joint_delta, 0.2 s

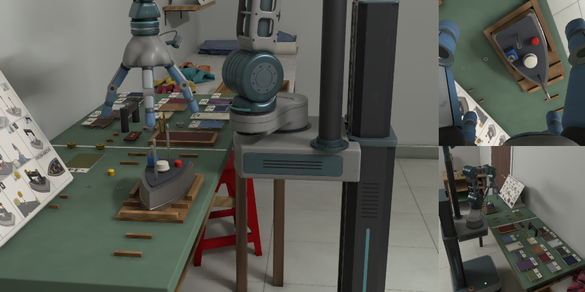R joints -68 35 -15 122 -1 72 -71, 329 295 192, 0 0 -100, -26 96 0, 160, tips 0 -93 157, 94 0 157, 0 93 158, -94 0 157. Torso joints 581. Base. Camera -12 1470 493, 15 -94 -31, -99 -15 -2

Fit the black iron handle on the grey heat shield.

R505501497503500500494494t500510500i490500500m500490500r510500500 B500500500
